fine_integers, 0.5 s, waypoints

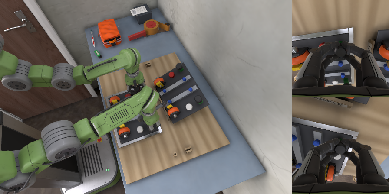R 541 -123 69, 0 0 -100, 21 -98 0, 4, tips 20 -9 145, 18 11 145, -18 12 145, -18 -12 145. L 548 88 70, 0 0 -100, 98 -20 0, 4, tips 20 10 144, 18 -10 145, -18 -11 145, -18 13 145. Base. Camera 470 -411 856, 12 48 -87, 93 -37 -8
54136,-12278,6921,-31227,-3299,44,406,1951,-946,14480,1842,1060,14528,-1842,1174,14507,-1842,-1203,14534,54753,8761,7028,-24337,-19862,-4,407,2007,988,14422,1842,-1018,14510,-1842,-1050,14496,-1842,1266,14510,0,0,0

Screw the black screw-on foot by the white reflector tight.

54081,-12287,6825,-31201,3480,41,0,1795,786,13543,1842,-1778,12872,-1842,-1588,12941,-1842,1578,12961,54874,8691,6989,-28006,-14215,33,3211,1896,2362,14709,1842,-2502,14728,-1842,-2518,14711,-1842,2388,14725,5,0,0
